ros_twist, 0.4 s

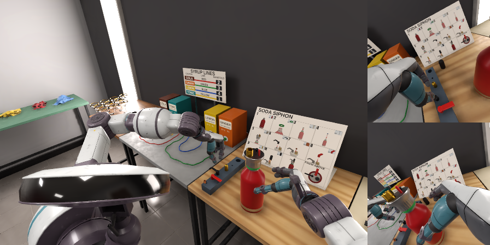R 686 -71 1027, -1 87 -49, 100 1 0, 114, tips 21 -9 153, 30 125 155, 6 125 154. L 708 200 989, 0 -13 -99, -100 -4 0, 8, tips 21 -38 153, 23 -79 154, 9 -54 92. Base. Camera 117 -340 1577, 55 72 -43, 76 -65 -11

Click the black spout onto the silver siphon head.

right_twist: {linear: {x: 0.000, y: 0.000, z: 0.000}, angular: {x: 0.00, y: 0.00, z: 0.00}}
right_gripper: {position: 0.115}
right_thumb: {thumb_x: 0.000, thumb_y: 0.000, thumb_z: 0.000}
right_index: {index_x: 0.000, index_y: 0.000, index_z: 0.000}
right_middle: {middle_x: 0.000, middle_y: 0.000, middle_z: 0.000}
left_twist: {linear: {x: 0.003, y: 0.011, z: -0.047}, angular: {x: 0.05, y: 0.01, z: 0.00}}
left_gripper: {position: 0.009}
left_thumb: {thumb_x: 0.000, thumb_y: 0.000, thumb_z: 0.000}
left_index: {index_x: 0.000, index_y: 0.000, index_z: 0.000}
left_middle: {middle_x: 0.000, middle_y: 0.000, middle_z: 0.000}
cmd_vel: {linear: {x: 0.000, y: 0.000}, angular: {z: 0.000}}
